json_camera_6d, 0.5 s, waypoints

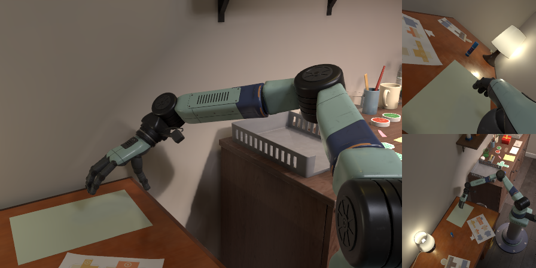R -202 141 1001, -18 96 21, -82 -3 -57, 96, tips 15 -27 115, 21 118 116, 4 119 118, -13 119 115, -27 112 97. Camera 1278, -1 -94 -34
{"arm": {"position": [-0.202, 0.141, 1.001], "rotation": [0.541, 0.279, -0.794, -0.822, -0.028, -0.569], "gripper": 0.096, "thumb": [0.015, -0.027, 0.115], "index": [0.021, 0.118, 0.116], "middle": [0.004, 0.119, 0.118], "ring": [-0.013, 0.119, 0.115], "little": [-0.027, 0.112, 0.097]}}

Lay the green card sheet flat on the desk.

{"arm": {"position": [-0.193, 0.134, 1.004], "rotation": [0.541, 0.279, -0.794, -0.839, 0.245, -0.486], "gripper": 0.096, "thumb": [0.016, -0.018, 0.120], "index": [0.021, 0.109, 0.122], "middle": [0.004, 0.110, 0.123], "ring": [-0.012, 0.110, 0.120], "little": [-0.028, 0.108, 0.100]}}
